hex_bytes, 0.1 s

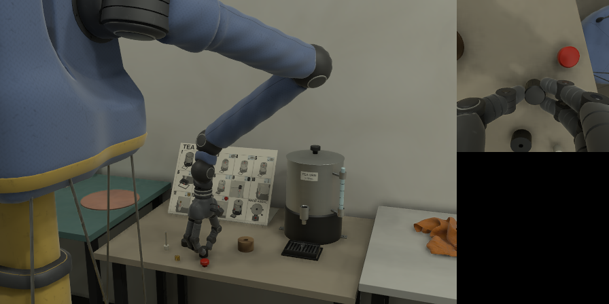R -88 743 1578, 0 100 0, -71 0 -70, 19, tips 0 -22 176, 15 20 178, -15 21 178. Base. Camera 779, 0 26 97, 100 1 0

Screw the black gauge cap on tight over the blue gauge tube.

82280C783800800800F84800800800800800800800800800800800800
